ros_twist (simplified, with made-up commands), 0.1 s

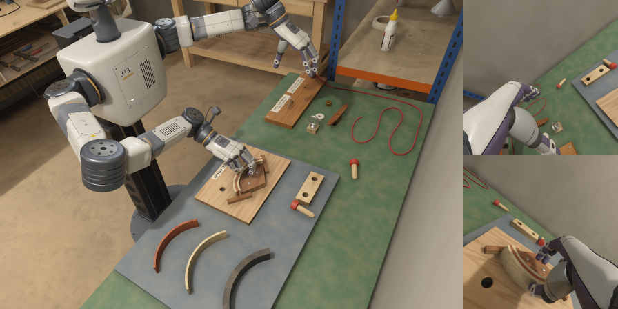R 543 -39 73, 37 0 -93, 93 0 37, 43, tips 15 17 124, 24 75 125, 6 75 125, -10 41 65, -21 39 59. L 584 220 298, 0 0 -100, -100 0 0, 96, tips 15 12 123, 21 -106 124, 4 -106 125, -13 -107 122, -28 -104 102. Base. Camera 950 -604 831, -44 56 -70, 84 54 -10

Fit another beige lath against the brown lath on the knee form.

right_twist: {linear: {x: -0.010, y: -0.007, z: 0.035}, angular: {x: -0.02, y: 0.09, z: -0.04}}
right_gripper: {position: 0.042}
right_thumb: {thumb_x: 0.000, thumb_y: 0.003, thumb_z: 0.009}
right_index: {index_x: 0.001, index_y: -0.029, index_z: 0.001}
right_middle: {middle_x: 0.000, middle_y: -0.020, middle_z: 0.000}
right_ring: {ring_x: 0.000, ring_y: 0.000, ring_z: 0.000}
right_little: {little_x: 0.000, little_y: 0.000, little_z: 0.000}
left_twist: {linear: {x: 0.000, y: 0.000, z: 0.000}, angular: {x: 0.00, y: 0.00, z: 0.00}}
left_gripper: {position: 0.096}
left_thumb: {thumb_x: 0.000, thumb_y: 0.000, thumb_z: 0.000}
left_index: {index_x: 0.000, index_y: 0.000, index_z: 0.000}
left_middle: {middle_x: 0.000, middle_y: 0.000, middle_z: 0.000}
left_ring: {ring_x: 0.000, ring_y: 0.000, ring_z: 0.000}
left_little: {little_x: 0.000, little_y: 0.000, little_z: 0.000}
cmd_vel: {linear: {x: 0.000, y: 0.000}, angular: {z: 0.00}}
